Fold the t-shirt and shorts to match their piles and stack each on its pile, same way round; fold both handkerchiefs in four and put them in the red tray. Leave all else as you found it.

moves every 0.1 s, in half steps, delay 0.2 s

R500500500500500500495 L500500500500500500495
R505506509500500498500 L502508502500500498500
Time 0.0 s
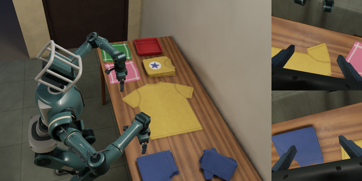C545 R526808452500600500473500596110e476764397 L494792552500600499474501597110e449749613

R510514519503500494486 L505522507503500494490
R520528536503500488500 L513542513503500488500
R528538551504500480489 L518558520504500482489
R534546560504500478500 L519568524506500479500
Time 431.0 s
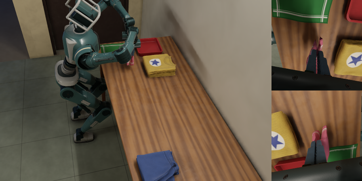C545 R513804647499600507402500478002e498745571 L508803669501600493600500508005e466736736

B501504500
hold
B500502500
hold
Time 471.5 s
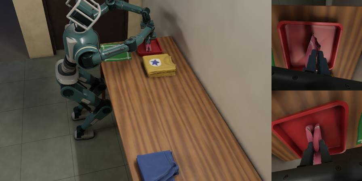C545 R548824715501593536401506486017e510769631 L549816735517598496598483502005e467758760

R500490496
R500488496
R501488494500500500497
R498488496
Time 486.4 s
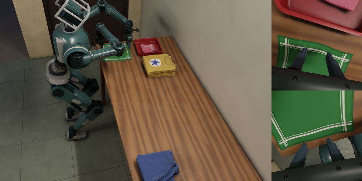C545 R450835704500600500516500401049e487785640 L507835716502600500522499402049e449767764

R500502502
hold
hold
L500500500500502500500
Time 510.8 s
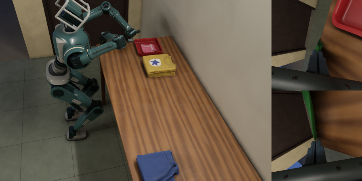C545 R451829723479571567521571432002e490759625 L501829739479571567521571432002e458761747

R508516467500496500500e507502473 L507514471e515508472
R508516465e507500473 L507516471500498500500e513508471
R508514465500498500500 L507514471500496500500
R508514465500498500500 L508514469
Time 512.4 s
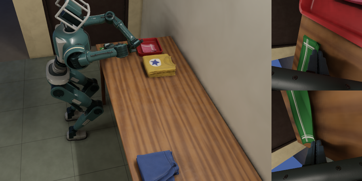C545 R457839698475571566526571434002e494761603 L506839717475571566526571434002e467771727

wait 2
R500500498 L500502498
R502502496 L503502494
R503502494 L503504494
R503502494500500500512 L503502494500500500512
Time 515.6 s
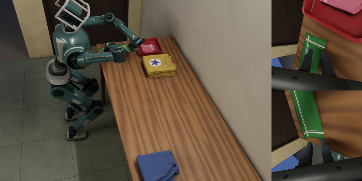C545 R462829688475572565525569432022e491757587 L510829708474572565528570434022e468768719

R510488503484516502500 L484488532489484487500
R512488503484518502500 L484488534490484485500
R512486503481520504504 L482488534488482483504
R512488503481520504500 L480490534488482485500
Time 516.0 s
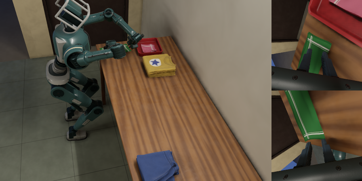C545 R463827688480577560517563425026e490751590 L508827713475577559538564433026e466763727

R511490505479520504500 L480490532488482485500
R513492506479520504500 L481492530488482483500
R513492506479520504504 L481494530488482483504
R514496504481522504500 L479498528488480485500
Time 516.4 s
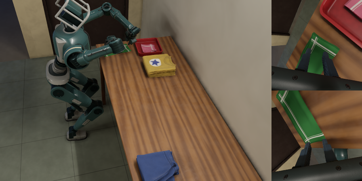C545 R465825689486584552503552415030e487745595 L504825720478584549554552434030e460759740

R515498506481522504500 L479500524488480485500
R517500506481526504500 L477500522485476486500
R517500508483530504505 L475502521485470488505
R519502508485532504500 L473502523485466488500
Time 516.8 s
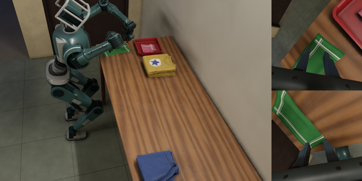C545 R469824690490591541488539409034e485741602 L500824726483591538569539438034e453756753

R523502509485532506500 L470502521487468489500
R525502509485532506500 L468502519487468489500
R523502511485532504504 L468504517487468490504
R521502510485532504500 L470504515485466490500
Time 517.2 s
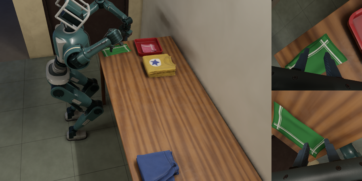C545 R473824692494595531466527410039e483738609 L494825730484596524584526453039e445756764

R521502510485532504500 L471504511485466488500
R519502510485530504500 L473502505485468488500
R517504512485530504504 L474502501487468489503
R513504511489530505500 L476504497489470491500
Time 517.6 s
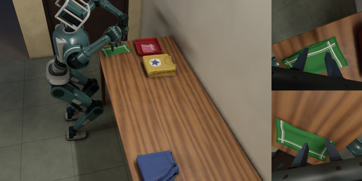C545 R478825694497598520443514419043e481737618 L487825734489599509596513475043e432759775

R511504511492528503500 L478506496491474493500
R509506511494524501500 L481508494494476495500
R509512513494522501500 L483510492494476495500e481500510
R508516515494522501500 L483514492496478496500
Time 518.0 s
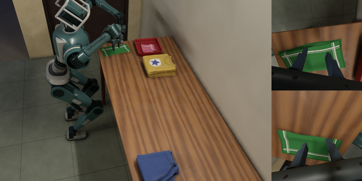C545 R481826696497599513428507431047e479737622 L482826733494600500600506493046e426760779

R506516517494522499500 L483516492496478498503
R504518517496522500500 L483518490496478498500
R504520517496520500503 L483520490496480496500
R504520517496518500500 L485520488496482496500
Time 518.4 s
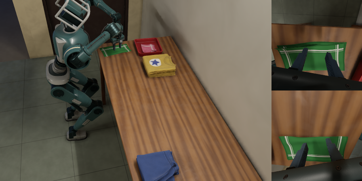C545 R482829699498600509418503443047e478738629 L479829732497600496599503510047e423761781

R502520516496518500500 L487520489496482498500
R500518514496516502500 L491520489496484498500
R499516512498514502500 L491518489496486498500
R499514510498512500500 L493514491498488498500
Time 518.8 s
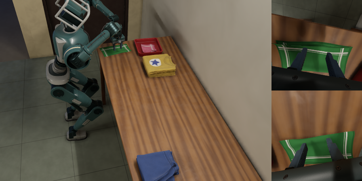C545 R483833703499600506410502456050e476741635 L475833729500600494597501524049e420763783

R501510508498510500500 L495510493498490498500
R500508504498506500500 L496508496
R500504502 L498504498500496500500
R500502502500502500500 L500502498
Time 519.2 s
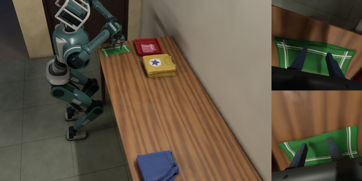C545 R483836705499600503406500465050e475743639 L474836727503600492594500534049e419764783

hold
L500500500
hold
hold
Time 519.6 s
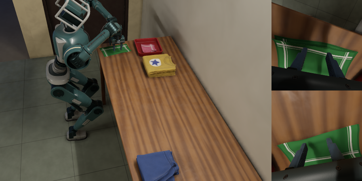C545 R483837705499600503406500466050e475743640 L474837727503600492594500535049e420764783

R500504500 L500504500
R502508500500498500500 L500508500
R502514500 L502514498500498500500
R502516500 L502516498
R502518500 L502518498
R504518502500498500500 L502518498500498500500
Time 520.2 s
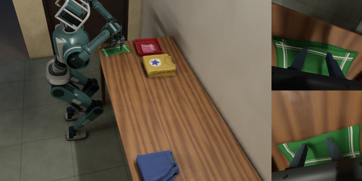C545 R483838705499600503406500465050e476744640 L474838727503600492594500535049e420765783

R504518502 L502516498
R502518500498498500500 L502516498
R502516500e508516501 L500514498
R502514500e512518497 L500512500500498500500
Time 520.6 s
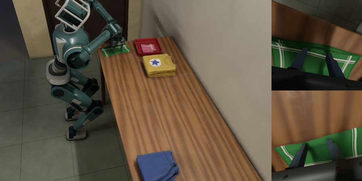C545 R484842706499600503407500464050e476746641 L474842727503600492593500536049e422766783

R502508500e508512497 L500508500
R502506500 L500506500e502496498
R502504500500498498500
R500502500
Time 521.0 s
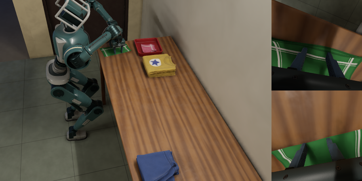C545 R484845706499600502407499464050e478750642 L474844726503600492593500537049e422767783

R500502500500500500500
hold
hold
R500504500
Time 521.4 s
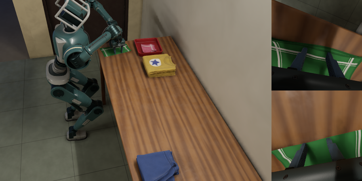C545 R484845706499600502407500463050e478750642 L474844726503600492593500537049e423766783

R500504500500500500494 L500506500500500500495
hold
hold
hold
R502504500500500498493 L500506500498500500493
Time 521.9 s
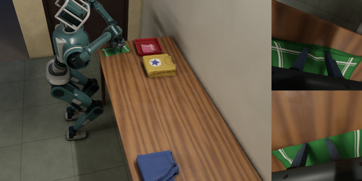C545 R484845706499600502407500463044e478750641 L474844726503600493593500537044e423766782

hold
hold
hold
R500506500500500500494 L500506500500500500494
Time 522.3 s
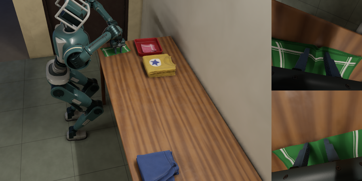C545 R484845706499600503407500463037e478750642 L474844726503600492593500537037e423766783

hold
hold
hold
R500506500500500500494 L500506502500500500494
hold
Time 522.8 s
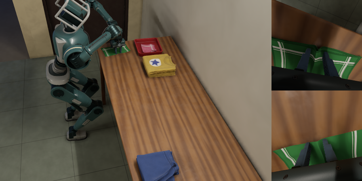C545 R484845706499600503407500463031e478750641 L475844726503600492593500537032e423766783

hold
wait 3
R500506500498500500493 L500506500500500500492
hold
hold
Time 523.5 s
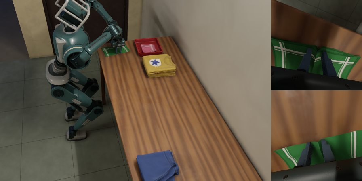C545 R484845706499600503407501463026e478749641 L475844726503600492593500537026e423766783

hold
R500506498500498502494 L500506502500500500494
hold
hold
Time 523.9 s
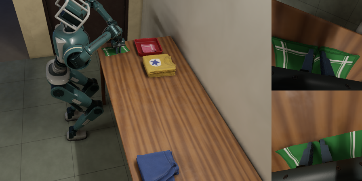C545 R484845706500600503407501463015e478750642 L475844726503600492593500537014e423766782

hold
R498506498498500500493 L500506502500500500494
R498506498498500500493 L500506502500500500494
hold
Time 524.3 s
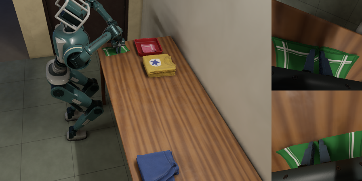C545 R484845706499600503407500463009e478750641 L475844726503600492593500537008e423766783

L500506500500500500495
hold
hold
hold
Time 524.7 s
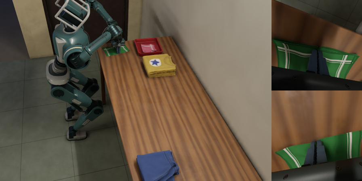C545 R484845706499600502407500463004e478750642 L475844726504600492593499537002e423766783

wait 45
R502498500 L500500502
R502492500 L500494502
R500484500 L500484500
R498478500 L498478500
R500476500 L498476500
R500476500 L500478500
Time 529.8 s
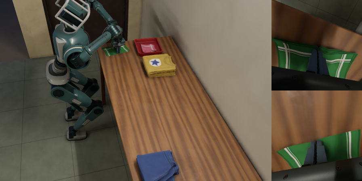C545 R484843706499600502407500463004e478749641 L475843726504600492593499537002e422766783

R500478500 L500478500
R500480498 L500478500
R500482500 L500482500
R500486500 L502488500
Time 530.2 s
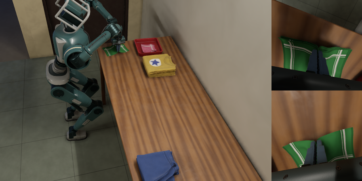C545 R484838706499600502407500463004e477746640 L474838726504600492593499537002e421764783

L500494500
L500498500
hold
hold
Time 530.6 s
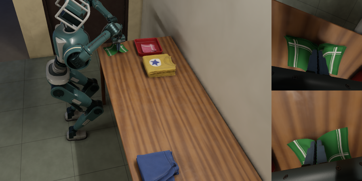C545 R484835706499600502407500463004e477745639 L474835726504600492593500537002e420763783

R500500500
R500498500 L500500500
R500490500 L500492500
R500480500500502500500 L500480500
R498468500 L500466500
R498458498 L500456500
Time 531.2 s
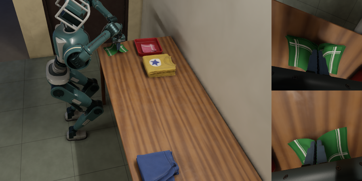C545 R484834706499600502407500463004e477744639 L475834726504600492593500537002e420763783

R498450498 L500450500500502502500e492478497
R498448498500502500500 L500450500e492478497
R500450500 L500452500500502500500e492480497
R500452500500502500500 L502452500500502498500
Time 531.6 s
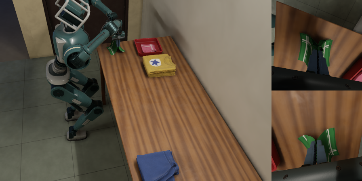C545 R484825705499600502407500464004e475740637 L475824726503600492593500536002e419760783

R504454498502504498500 L506452499500504496500
R506454497503506494500 L508454499503506494500
R510454497503506490500 L512456497505506492500
R512456497503506490500 L518456498503506490500
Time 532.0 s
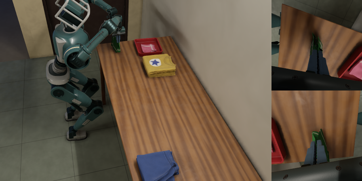C545 R484815705501600503406502466004e473736634 L475814726505600492594498534002e417756782

R517458496503506492500 L522458498503506490500
R519458494503506492500 L524458499503506492500
R519462494503506492500 L525462497503506492500
R519468494503504492500 L523468496503506492500
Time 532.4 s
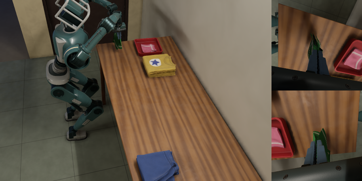C545 R487805704507600505405508470004e470731631 L479805726511599494595491530002e417753781

R514478498503504494500 L516478498
R510486499 L512486499502502498500
R504494498
L502498500
